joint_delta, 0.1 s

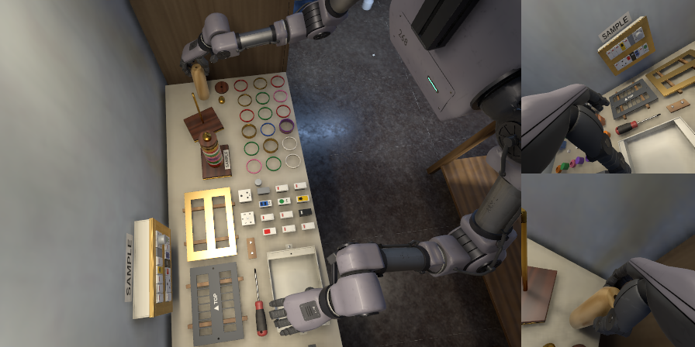R joints 7 26 78 15 -50 19, 508 -498 147, 0 0 -100, 94 -34 0, 45, tips 15 13 125, 23 73 126, 5 74 126, -13 67 122, -32 66 110. L joints -9 25 121 18 -73 13, 433 359 258, 0 0 -100, -100 0 0, 96, tips 15 12 123, 26 -105 124, 5 -106 125, -16 -106 122, -40 -102 103. Torso joints 720. Base. Camera 505 304 1062, -11 -34 -93, -95 30 0

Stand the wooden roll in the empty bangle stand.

R497507522503481506482t503532492i499486496m500491497r500501500l500503500 L501499500499500499500
